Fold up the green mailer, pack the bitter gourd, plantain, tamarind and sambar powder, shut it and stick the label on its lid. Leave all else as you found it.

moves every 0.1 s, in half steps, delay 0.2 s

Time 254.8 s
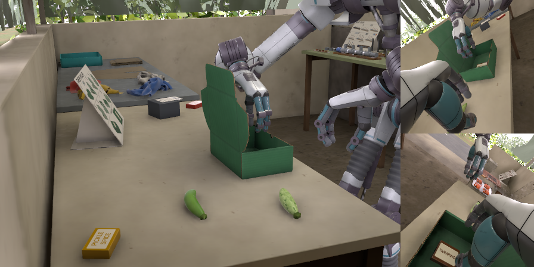C516 R541590587502600493532493406065t521515653i530600655m506601655e543571720 L587585522487599511576517437034t521470653i530415654m506415655e723531499

B480513480
B467522467
B458528458
B453531453
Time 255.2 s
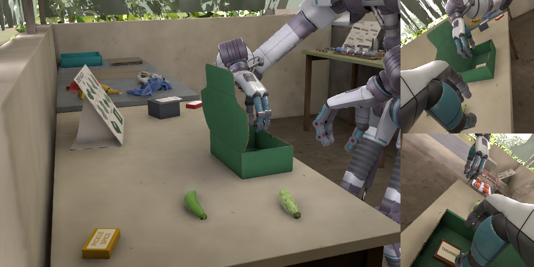C516 R542591590503600493530493405065t521515653i530600655m506601655e549571722 L586585524488599512575517435034t521470653i530415654m506415655e723531498

B454531454
B460527460
B471519470
B485509484
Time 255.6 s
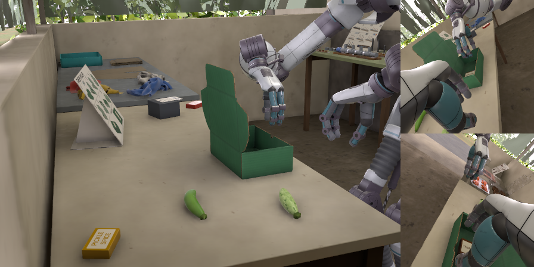C516 R558590605501600493518493402065t521515653i530600655m506601655e580571736 L593584534489599513566517426034t521470653i530415654m506415655e724531491

hold
hold
hold
hold
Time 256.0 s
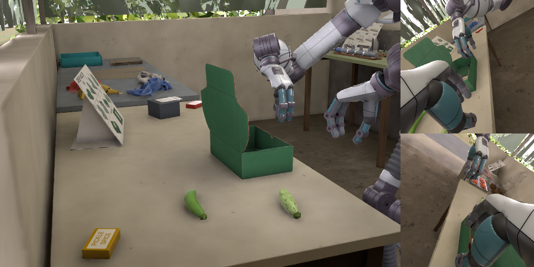C516 R565590611500600493512493401065t521515653i530600655m506601655e594571740 L596584538489598514561517423034t521470653i530415654m506415655e725531487

hold
hold
hold
hold
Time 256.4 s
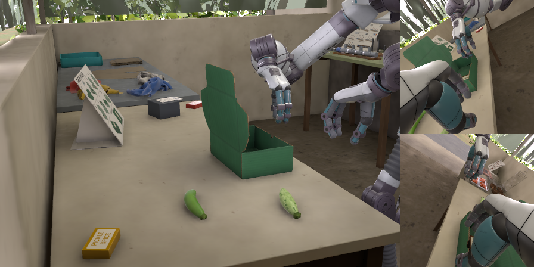C516 R564590611501600493512493401065t521515653i530600655m506601655e593571740 L595584538490599514561517423034t521470653i530415654m506415655e724531488

hold
hold
R483500548500516500500t500497500i500503500m500503500
R464502599500532500500t500494500i500506500m500506500
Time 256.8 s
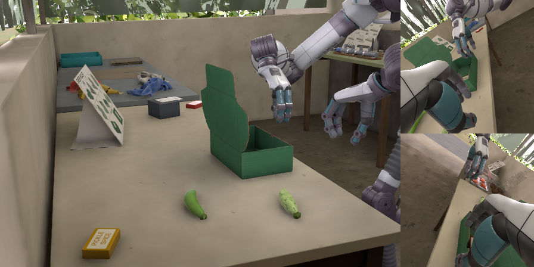C516 R564590611501600493512493401065t521515653i530600655m506601655e593571740 L595585538490599514561517423034t521470653i530415654m506415655e724531488

R453504629500542500500t500491500i500509500m500509500
R455504627502542500500t500491500i500509500m500509500
R456504622502542500500
R455506618502540500500
